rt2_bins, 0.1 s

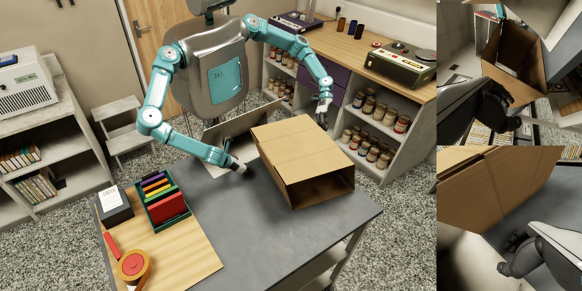R 403 -176 49, -52 60 -60, 83 21 -51, 31, tips 15 24 124, 22 70 125, 4 70 125. L 553 251 89, 56 -18 -81, -19 92 -34, 31, tips 15 -24 124, 21 -70 125, 4 -70 125. Base. Camera 1027 -752 972, -58 43 -69, 65 76 -7

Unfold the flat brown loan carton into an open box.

0 128 131 126 127 142 111 173 128 128 128 128 128 128 128 128 128 134 127 127 123 131 131 172 128 128 128 128 128 128 128 128 128 128 128 128
